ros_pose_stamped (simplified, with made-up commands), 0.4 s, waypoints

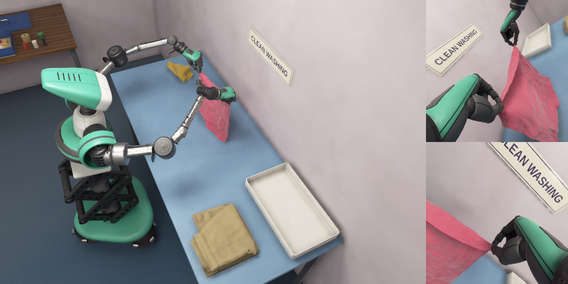R 755 -152 1123, 32 0 -95, 94 15 32, 0, tips 15 42 122, 17 53 123, 7 45 63, -10 43 56, -22 42 51. L 706 154 1122, 28 -23 -93, -54 77 -35, 0, tips 15 -42 123, 16 -56 124, 6 -45 63, -10 -43 56, -22 -42 51. Base. Camera 124 -1248 2320, 28 57 -77, 91 -42 2
right_pose: {position: {x: 0.7554, y: -0.1516, z: 1.1232}, orientation: {x: 0.644, y: 0.747, z: 0.105, w: 0.125}}
right_gripper: {position: 0.0000}
right_thumb: {thumb_x: 0.0150, thumb_y: 0.0424, thumb_z: 0.1223}
right_index: {index_x: 0.0170, index_y: 0.0531, index_z: 0.1235}
right_middle: {middle_x: 0.0068, middle_y: 0.0452, middle_z: 0.0629}
right_ring: {ring_x: -0.0105, ring_y: 0.0428, ring_z: 0.0560}
right_little: {little_x: -0.0221, little_y: 0.0418, little_z: 0.0508}
left_pose: {position: {x: 0.7064, y: 0.1536, z: 1.1225}, orientation: {x: -0.305, y: 0.934, z: -0.156, w: 0.099}}
left_gripper: {position: 0.0000}
left_thumb: {thumb_x: 0.0153, thumb_y: -0.0419, thumb_z: 0.1225}
left_index: {index_x: 0.0164, index_y: -0.0557, index_z: 0.1244}
left_middle: {middle_x: 0.0063, middle_y: -0.0453, middle_z: 0.0627}
left_ring: {ring_x: -0.0100, ring_y: -0.0428, ring_z: 0.0560}
left_little: {little_x: -0.0219, little_y: -0.0421, little_z: 0.0506}
base: {forward: 0.0000, left: 0.0000, turn_left: 0.000}

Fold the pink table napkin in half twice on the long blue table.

right_pose: {position: {x: 0.7560, y: -0.1408, z: 1.1683}, orientation: {x: 0.670, y: 0.719, z: 0.111, w: 0.149}}
right_gripper: {position: 0.0001}
right_thumb: {thumb_x: 0.0192, thumb_y: 0.0696, thumb_z: 0.1081}
right_index: {index_x: 0.0220, index_y: 0.0268, index_z: 0.1083}
right_middle: {middle_x: 0.0068, middle_y: 0.0453, middle_z: 0.0628}
right_ring: {ring_x: -0.0107, ring_y: 0.0430, ring_z: 0.0558}
right_little: {little_x: -0.0217, little_y: 0.0418, little_z: 0.0507}
left_pose: {position: {x: 0.7437, y: 0.1675, z: 1.1679}, orientation: {x: -0.317, y: 0.925, z: -0.171, w: 0.125}}
left_thumb: {thumb_x: 0.0196, thumb_y: -0.0704, thumb_z: 0.1076}
left_index: {index_x: 0.0223, index_y: -0.0263, index_z: 0.1081}
left_middle: {middle_x: 0.0063, middle_y: -0.0446, middle_z: 0.0628}
left_ring: {ring_x: -0.0106, ring_y: -0.0423, ring_z: 0.0556}
left_little: {little_x: -0.0215, little_y: -0.0421, little_z: 0.0505}
